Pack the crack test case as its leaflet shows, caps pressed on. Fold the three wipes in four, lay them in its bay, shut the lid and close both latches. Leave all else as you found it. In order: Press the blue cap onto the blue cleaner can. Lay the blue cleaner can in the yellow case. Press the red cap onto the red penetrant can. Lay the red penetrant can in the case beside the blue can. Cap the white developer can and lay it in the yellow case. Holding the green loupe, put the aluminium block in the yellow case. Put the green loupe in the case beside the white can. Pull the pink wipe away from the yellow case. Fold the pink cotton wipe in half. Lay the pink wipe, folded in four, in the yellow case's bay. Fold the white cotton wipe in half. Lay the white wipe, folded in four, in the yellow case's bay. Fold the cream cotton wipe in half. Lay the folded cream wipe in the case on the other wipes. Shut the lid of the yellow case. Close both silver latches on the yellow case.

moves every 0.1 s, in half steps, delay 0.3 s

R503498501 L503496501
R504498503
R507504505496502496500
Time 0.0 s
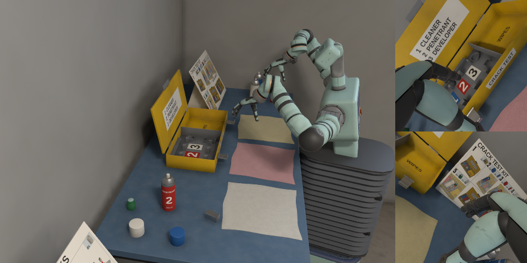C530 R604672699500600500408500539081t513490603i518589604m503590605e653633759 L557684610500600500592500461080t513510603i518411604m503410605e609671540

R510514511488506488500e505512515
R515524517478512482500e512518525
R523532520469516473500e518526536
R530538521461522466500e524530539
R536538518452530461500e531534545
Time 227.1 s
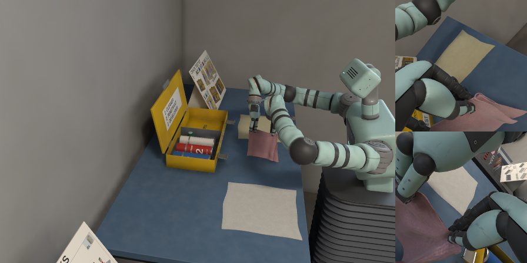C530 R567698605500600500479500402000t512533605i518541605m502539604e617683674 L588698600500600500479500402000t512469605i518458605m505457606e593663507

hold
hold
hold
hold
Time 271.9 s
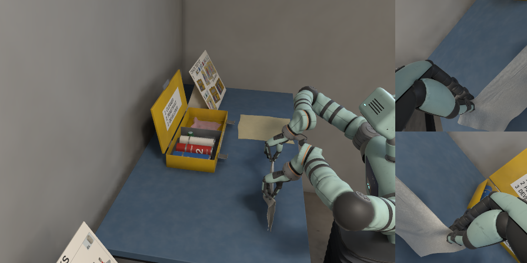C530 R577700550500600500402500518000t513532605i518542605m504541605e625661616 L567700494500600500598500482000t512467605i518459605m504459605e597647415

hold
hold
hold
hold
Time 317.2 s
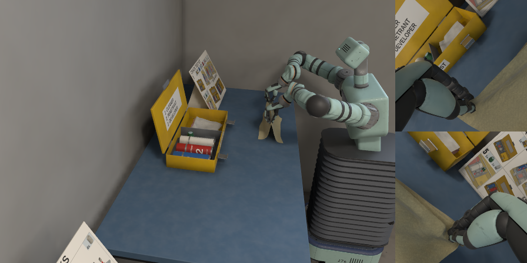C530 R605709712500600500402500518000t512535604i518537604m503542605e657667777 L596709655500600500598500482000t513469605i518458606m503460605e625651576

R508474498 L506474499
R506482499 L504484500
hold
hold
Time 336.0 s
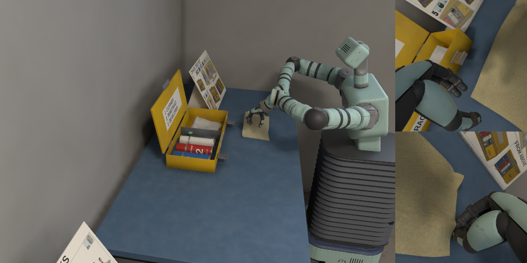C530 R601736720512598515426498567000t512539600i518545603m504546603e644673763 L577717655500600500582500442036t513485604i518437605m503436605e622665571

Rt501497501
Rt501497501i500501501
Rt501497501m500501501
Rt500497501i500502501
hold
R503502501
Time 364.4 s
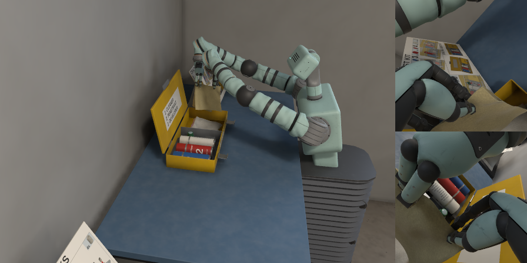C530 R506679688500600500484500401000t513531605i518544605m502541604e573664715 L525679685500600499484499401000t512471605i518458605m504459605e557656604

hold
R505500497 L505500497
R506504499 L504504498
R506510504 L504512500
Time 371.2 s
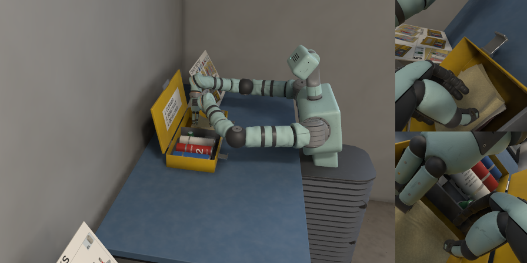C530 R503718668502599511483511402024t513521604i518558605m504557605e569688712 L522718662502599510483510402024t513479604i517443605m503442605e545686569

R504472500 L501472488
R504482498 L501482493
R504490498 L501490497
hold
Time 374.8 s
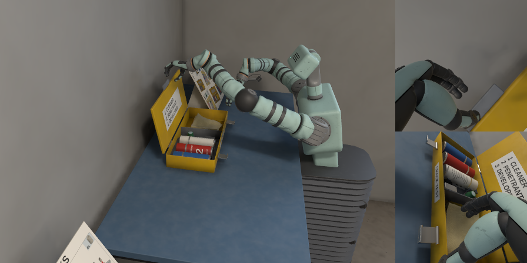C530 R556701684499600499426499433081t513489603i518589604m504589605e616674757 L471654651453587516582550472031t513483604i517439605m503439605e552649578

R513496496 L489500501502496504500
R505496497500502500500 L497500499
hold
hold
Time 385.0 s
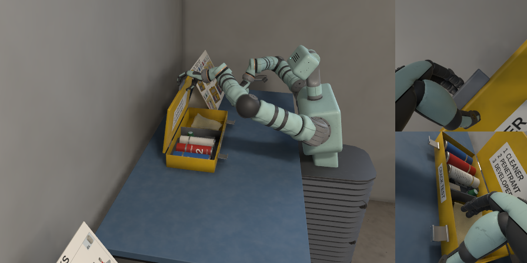C530 R560701684500600500423500436081t513489603i518589604m504589605e619672758 L489664647445582516579557477030t513483604i518441605m503439605e552649563

L512498496
Li500499500
hold
hold
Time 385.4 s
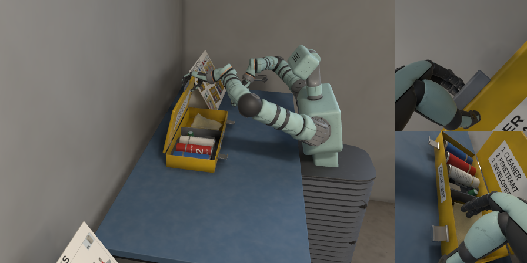C530 R560701684500600500423500436081t513489603i518589604m504589605e619672758 L493665647445582516579557477031t513483604i518439606m503439605e553647561

L503496496
Lt500499500
hold
Lt500498500
hold
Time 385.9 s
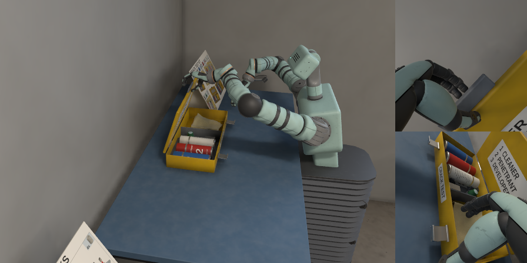C530 R560701684500600500423500436081t513489603i518589604m504589605e619672758 L493665647445582516579557477031t513483605i518439605m503439605e553647561

hold
hold
Lt499498500
hold
hold
hold
hold
hold
Lt500497499
hold
hold
hold
hold
hold
hold
hold
Lt499498500
hold
hold
hold
hold
hold
hold
hold
hold
hold
Lt500499500
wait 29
Lt501499500
hold
L504498498
L509498496
L516500496501500502500t500499500
L526502494
L537506493501502502500t499500500
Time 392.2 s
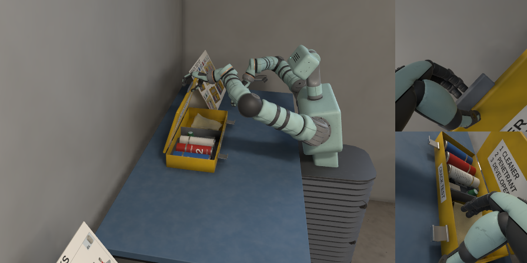C530 R560701684500600500423500436081t513489603i518589604m504589605e619672758 L494665646445582516579557477030t513482605i518439605m503439605e553647561

L547510490502502504500
L552514488
L553516489501500502500
L551520490501500502500
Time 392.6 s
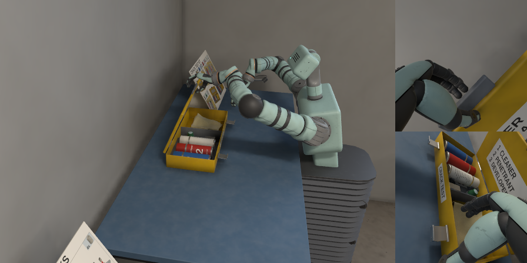C530 R560701684500600500423500436081t513489603i518589604m504589605e619672758 L501667645444581517577559477031t513482605i518439605m503439605e554647558

L548524489501500502500
L547528490501500502500
L545530491501500502500e500500500
L542532490501500502500
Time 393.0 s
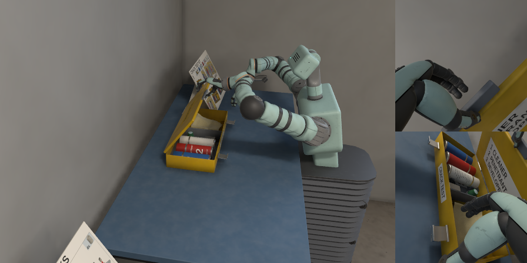C530 R560701684500600500423500436081t513489603i518589604m504589605e619672758 L512672643442580518576561477032t513484605i518439605m503439605e555647555

L540536491500498504500t500497499
L538540492
L535542494501500502500
L532542493t500496499
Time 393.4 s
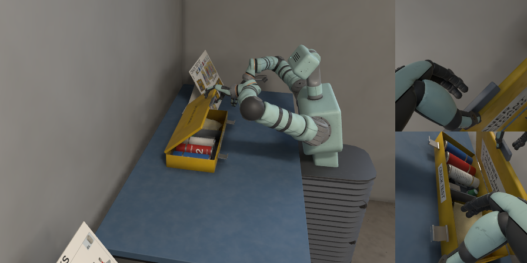C530 R560701684500600500423500436081t513489603i518589604m504589605e619672758 L521680642440578518575563478033t513484605i518439605m503439605e554648555

L530542492501500502500
L529546495499500503500e488518517
L524546495499500503500
L521546496501500502500t500497500
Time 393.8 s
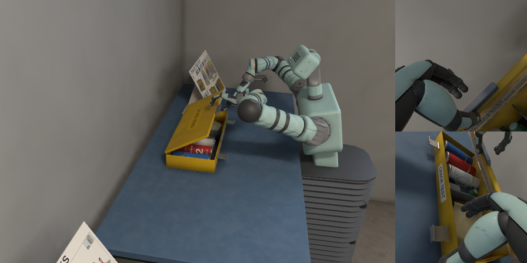C530 R560701684500600500423500436081t513489603i518589604m504589605e619672758 L528690640439577519574564478032t513483604i518439605m503439605e552652557

L518546496501500502500
L515542495501500502500t500496500
L512538496501500502500t501496500e487550509
L510532497501500502500e487558502
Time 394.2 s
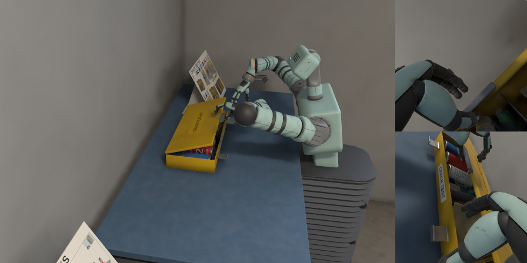C530 R560701684500600500423500436081t513489603i518589604m504589605e619672758 L532701640437575519572566478032t512483604i518439605m503439605e549658561

L507528496e491552500
L505522497501500502500t500495500e494542501
L504518498t500495500e496536500
L502514499e498530501
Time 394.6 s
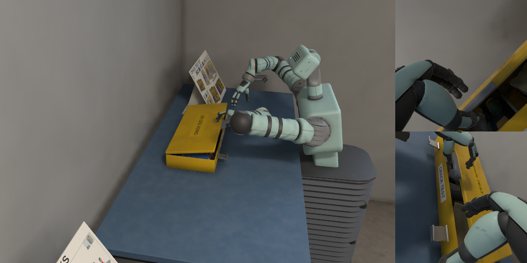C530 R560701684500600500423500436081t513489603i518589604m504589605e619672758 L534709639436574520571567479032t513483604i518439605m503439605e546669562

L502512499e499530498
L502510499499500503500e498528496
L502508499e501526497
L501508497e502526495
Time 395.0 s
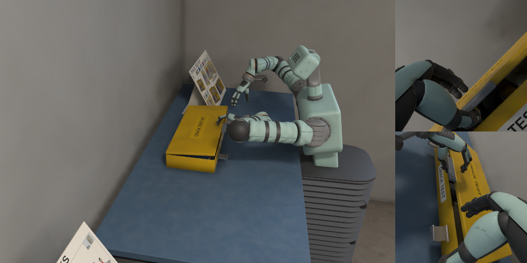C530 R560701684500600500423500436081t513489603i518589604m504589605e619672758 L534713639436574520571567479031t513483605i518439605m503439605e545677562

L501506497t501495499e500520496
L501504497e500520496
L499504498e502520495
R501496497 L500502500e503518496
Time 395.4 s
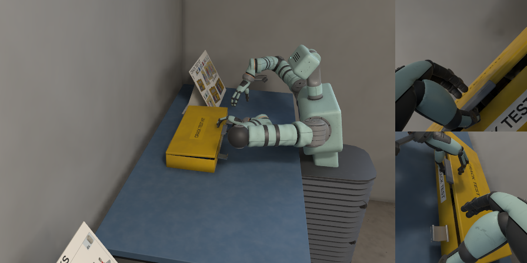C530 R560701684500600500423500436081t513489603i518589604m504589605e619672758 L535716639435573519570568479031t513483605i518439605m503439605e545683561

L502502499e503518496
L501502497501500502500e503516496
L501502497t500496500e503516496
L502500499e503516496
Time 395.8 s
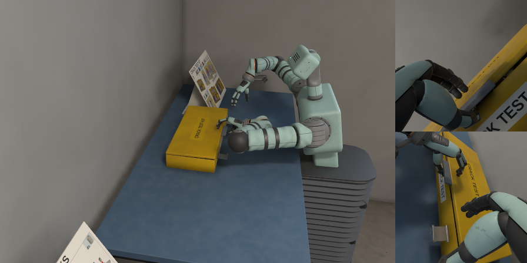C530 R560701684500600500423500436081t513489603i518589604m504589605e619672758 L534718639435573519570568479030t513482604i518439605m503439605e546688560

L502500499e503514496
Le503510496
hold
Lt499498499
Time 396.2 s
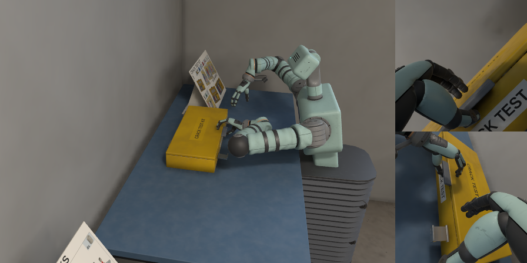C530 R560701684500600500423500436081t513489603i518589604m504589605e619672758 L534719639435573520570568479029t513481605i518439605m503439605e546692560

hold
Lt499499499
hold
Lt499500500
hold
Lt500500501
Lt500500501
hold
hold
Lt500500499
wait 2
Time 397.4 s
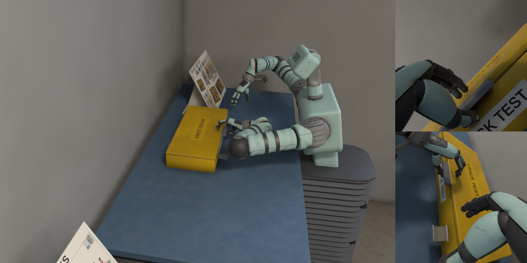C530 R560701684500600500423500436081t513489603i518589604m504589605e619672758 L534719639435573520570568479030t512482604i518439605m503439605e546693559

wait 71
Lt500501501i500499500m500499500
L504496498t500507501i500494500m500493500
L505494497t500512500i500488500m500488500
L507494496t500516500i500484500m500484500
Lt500518500i500482500m500482500
L506496499t501518499i500486500m500482500
L508494498t501513498e502516499
L505496497i500494498
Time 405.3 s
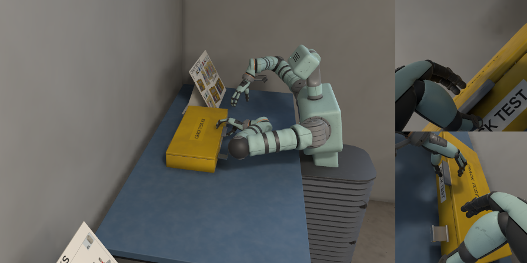C530 R560701684500600500423500436081t513489603i518589604m504589605e619672758 L535718639435573520570568479056t512495605i518425606m503426605e547693559

Li500496499
hold
hold
hold
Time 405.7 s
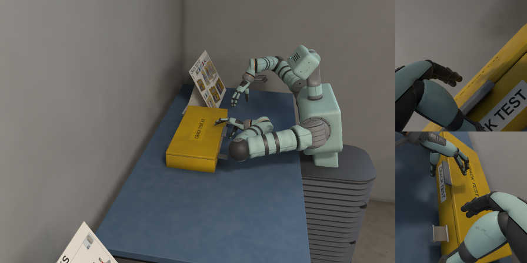C530 R560701684500600500423500436081t513489603i518589604m504589605e619672758 L536718639435573520570568479080t513510603i518413605m503411605e547695559

hold
L502496499
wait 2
B499500500
B491500500
B477501499
L510492497 B463501499
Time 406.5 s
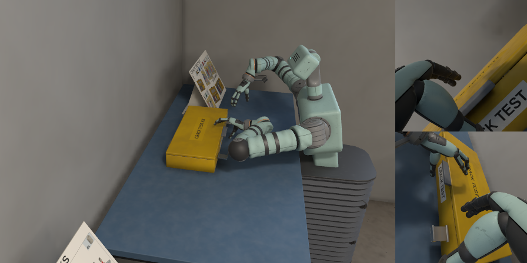C530 R560701684500600500423500436081t513489603i518589604m504589605e619672758 L536718639435573520570568479080t513511603i518411604m503411605e547695559

B453501498
B447502498
B446502498
B452501498
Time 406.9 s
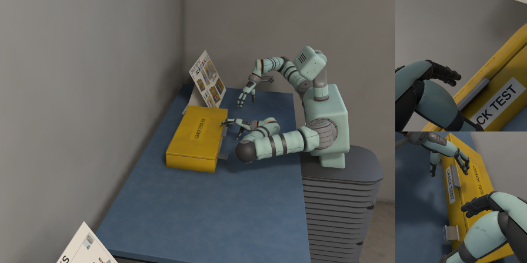C530 R575700681500600500423500437081t513489603i518589604m504589605e635672755 L550718637435573520570568479080t513511603i518411604m503411605e561696557

B463501499
R492502502499500498500 B478501500
hold
R493500499
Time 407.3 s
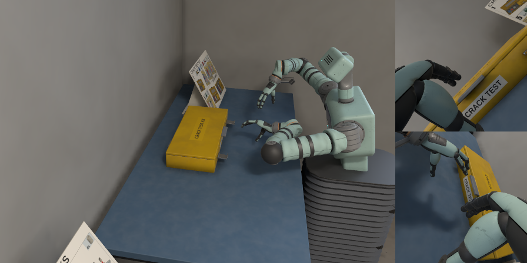C530 R597700677499600500422499437081t513489603i518589604m504589605e655672751 L572717633434573520569569478080t513511603i518411604m503411605e581695553

hold
hold
hold
hold
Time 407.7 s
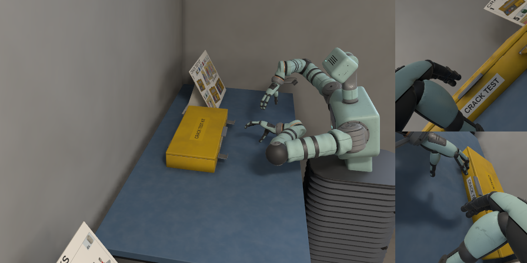C530 R596701677501600499422500437081t513489603i518589604m504589605e656673750 L571718633435573520570568478080t513511603i518411604m503411605e583695552

hold
hold
hold
hold
